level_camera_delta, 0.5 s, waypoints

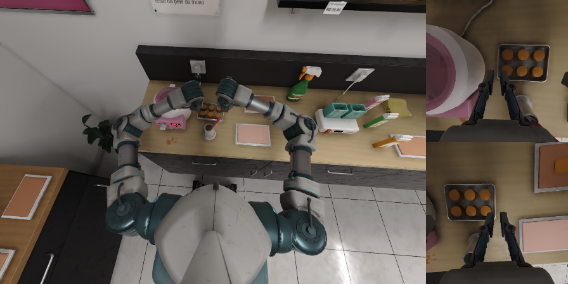R 62 613 443, 5 94 33, 99 -1 -12, 13. L -83 610 460, -4 90 43, 98 11 -14, 13. Base. Head 5 67. Camera 1578, 0 92 38, 100 0 0

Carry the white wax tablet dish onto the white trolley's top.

R493546514499500501500 L497545518500501499500
